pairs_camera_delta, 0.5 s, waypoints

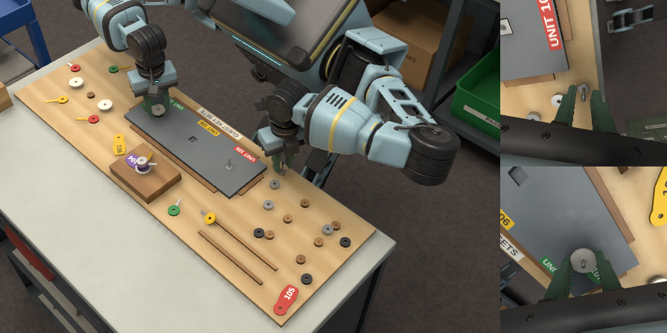R -237 -152 1508, 0 65 76, -92 31 -26, 34. L 77 -5 1388, 0 65 76, 91 -31 26, 22. Base. Camera 1097, 0 -65 -76

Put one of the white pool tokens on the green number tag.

R: position x=+0 y=+7 z=+8 grip=-9 | L: position x=+0 y=+1 z=+1
